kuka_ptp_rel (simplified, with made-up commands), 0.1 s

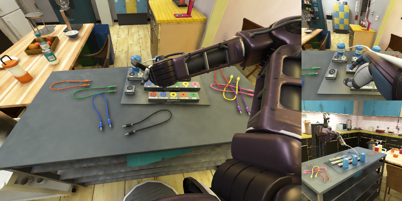R joints 118 51 -120 133 45 -72 145, 502 -134 179, 38 41 -83, 76 -65 3, 16, tips 13 19 104, 13 60 105, 5 37 62, -8 34 55, -18 33 50. Torso joints 652. Base. Head -20 50. Camera 124 -29 509, 61 -22 -77, -34 -94 0

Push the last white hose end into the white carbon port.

PTP_REL {A1 -0.02, A2 -0.09, A3 0.02, A4 -0.04, A5 0.02, A6 -0.03, A7 0.03}
GRIP(15.8)
SET_base({forward 0.5, left 1.3, turn_left -0.14})
